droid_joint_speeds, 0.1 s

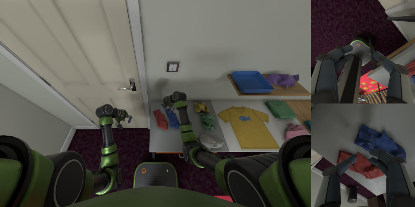R joints -7 14 91 30 -78 132, 586 -102 878, 0 0 -100, -56 -83 0, 28, tips 0 -23 145, 12 23 147, -12 22 147. L joints 13 -4 118 37 -99 125, 436 236 907, -9 -1 -100, 57 -82 -4, 49, tips 0 34 145, 12 -32 146, -12 -32 146. Torso joints 662. Base. Head 0 55. Camera 106 0 1657, 57 0 -82, 0 -100 0

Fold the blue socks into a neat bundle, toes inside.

[0.00, -0.05, 0.01, -0.32, 0.31, 0.57, 0.92, 0.000, -0.131, 0.061, 0.000, 0.098, 0.039, 0.000, 0.094, 0.040, 0.00, 0.00, 0.00, 0.00, 0.00, 0.00, 0.62, 0.000, 0.000, 0.000, 0.000, 0.000, 0.000, 0.000, 0.000, 0.000, 0.000, 0.000, 0.000, 0.00, 0.00, 0.00]
